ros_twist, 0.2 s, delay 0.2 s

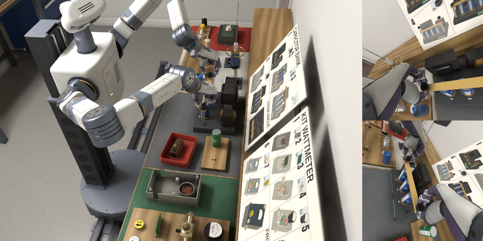R 524 -83 145, 0 -1 -100, 66 75 -1, 16, tips 14 30 124, 25 61 126, 6 61 125, -10 41 57, -21 40 52. L 523 120 144, 0 0 -100, -93 -38 0, 16, tips 15 -30 124, 24 -61 125, 6 -62 124, -9 -41 57, -21 -41 52. Base. Camera 673 -1025 986, -18 70 -69, 98 19 -7

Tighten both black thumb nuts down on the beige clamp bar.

right_twist: {linear: {x: 0.001, y: 0.005, z: 0.003}, angular: {x: 0.01, y: 0.00, z: -1.73}}
right_gripper: {position: 0.001}
right_thumb: {thumb_x: 0.000, thumb_y: 0.000, thumb_z: 0.000}
right_index: {index_x: 0.000, index_y: 0.000, index_z: 0.000}
right_middle: {middle_x: 0.000, middle_y: 0.000, middle_z: 0.000}
right_ring: {ring_x: -0.004, ring_y: 0.005, ring_z: -0.004}
right_little: {little_x: 0.000, little_y: 0.000, little_z: 0.000}
left_twist: {linear: {x: -0.005, y: 0.000, z: 0.000}, angular: {x: -0.02, y: 0.02, z: -1.65}}
left_gripper: {position: 0.001}
left_thumb: {thumb_x: 0.000, thumb_y: 0.000, thumb_z: 0.000}
left_index: {index_x: 0.000, index_y: 0.000, index_z: 0.000}
left_middle: {middle_x: 0.000, middle_y: 0.000, middle_z: 0.000}
left_ring: {ring_x: 0.002, ring_y: -0.008, ring_z: -0.004}
left_little: {little_x: 0.000, little_y: 0.000, little_z: 0.000}
cmd_vel: {linear: {x: 0.000, y: 0.000}, angular: {z: 0.00}}
